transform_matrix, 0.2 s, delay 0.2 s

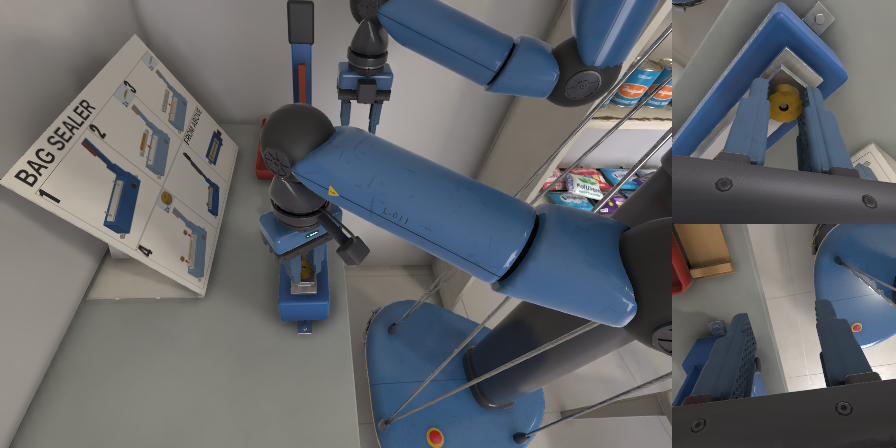R 319 -317 146, 0 0 -100, -100 1 0, 46. L 432 -11 102, 0 0 -100, 86 50 0, 25. Base. Camera 423 260 518, -8 -65 -76, -100 7 5
right matrix: -0.006 -1.000 0.002 0.319 -1.000 0.006 0.002 -0.317 -0.002 -0.002 -1.000 0.146; gripper: 0.046
left matrix: -0.502 0.865 0.001 0.432 0.865 0.502 -0.002 -0.011 -0.003 0.000 -1.000 0.102; gripper: 0.025
base: 0.000 0.000 0.000

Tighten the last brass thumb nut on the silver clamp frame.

right matrix: -0.005 -1.000 0.003 0.319 -1.000 0.005 0.003 -0.317 -0.003 -0.003 -1.000 0.146
left matrix: 0.333 0.943 -0.001 0.432 0.943 -0.333 -0.002 -0.011 -0.003 0.000 -1.000 0.101; gripper: 0.000
